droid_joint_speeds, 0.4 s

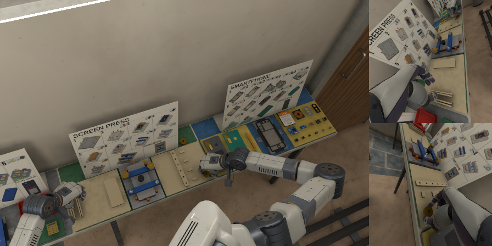R joints 36 70 -70 110 70 -31 -13, 434 -265 22, 0 0 -100, 65 76 0, 14, tips 16 25 124, 16 64 126, 7 44 67, -10 40 60, -21 40 54. L joints 26 64 -37 110 80 -57 -25, 479 265 119, 0 0 -100, -57 82 0, 26, tips 15 -26 124, 24 -68 125, 7 -67 125, -10 -41 66, -21 -39 59. Torso joints 813. Base. Camera -12 158 1404, 44 -27 -86, -40 -91 8

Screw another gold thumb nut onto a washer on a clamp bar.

[0.03, 0.01, 0.02, 0.06, -0.03, -0.05, 0.07, 1.00, 0.000, 0.000, 0.000, 0.000, 0.000, 0.000, 0.000, 0.001, -0.008, 0.000, 0.003, -0.006, 0.000, 0.001, -0.003, 0.00, 0.00, 0.00, 0.00, 0.00, 0.00, 0.00, 0.73, 0.000, 0.000, 0.000, 0.000, 0.000, 0.000, 0.000, 0.000, 0.000, 0.000, 0.000, 0.000, 0.000, 0.000, 0.000, 0.000, 0.000, 0.000, 0.000]
